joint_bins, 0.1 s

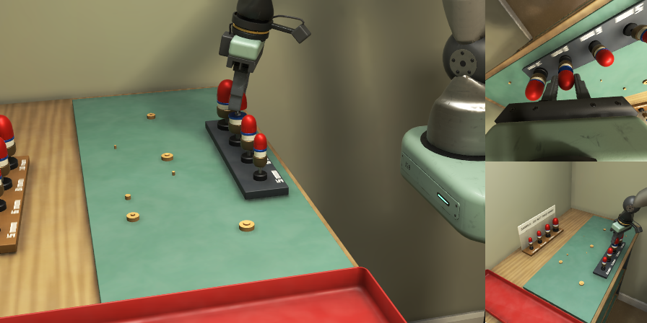R joints 55 11 45 127 -18 36 25, 441 -102 972, 17 -7 -98, 39 92 0, 31. Torso joints 498. Camera 738 1160 1435, -22 -89 -41, -97 24 -1

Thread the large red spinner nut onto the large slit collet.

127 129 127 128 127 127 129 49 128
